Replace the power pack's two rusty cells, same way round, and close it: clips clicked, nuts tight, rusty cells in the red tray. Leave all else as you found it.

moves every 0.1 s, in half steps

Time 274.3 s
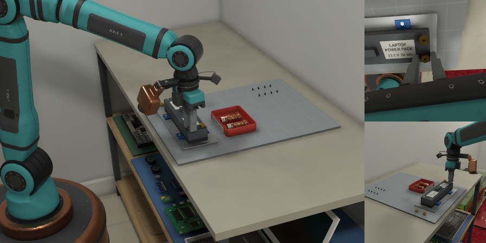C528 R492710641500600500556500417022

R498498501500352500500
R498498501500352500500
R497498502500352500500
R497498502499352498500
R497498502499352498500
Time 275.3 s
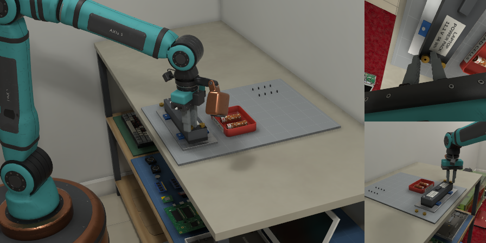C528 R492710641500600500547500588022

R498498501502352499500
R498498501502352499500
R498498501499352498500
R498498501500352500500
R498496501500352500500
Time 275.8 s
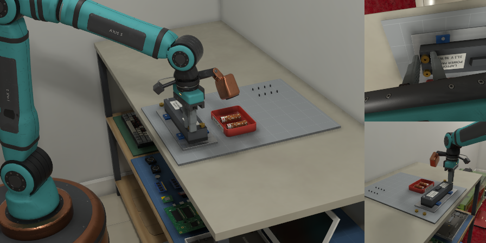C528 R492710641500600500448500585022

R498496501502354499500
R498496501502354499500
R498498501502354499500
R498498501500368500478
R498498501500444500500
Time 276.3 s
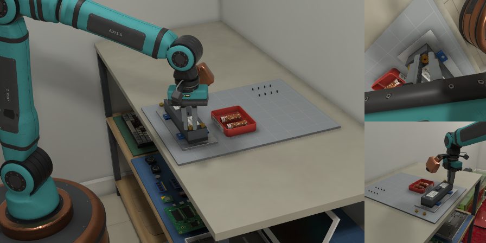C528 R492710641500600500401500512014

R498498501500532500500
R498498501500604500500
R498498501500636500500
R498498501500646500500
R498498501500648500500
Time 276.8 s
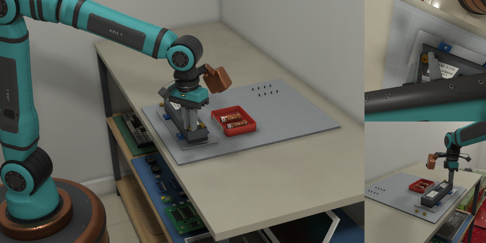C528 R492710641500600500420500560014

R498498501500650500500
R498498501500650500500
R498498501500648500500
R497498502500648500500
R497498502500648500500
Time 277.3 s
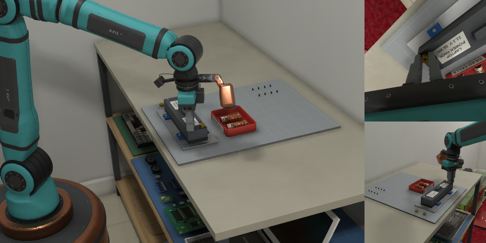C528 R492710641501600500521500598014

R497498502500648500500
R497498502501648502500
R497498502501648502500
R497498502501650502500
R497498502500650500500
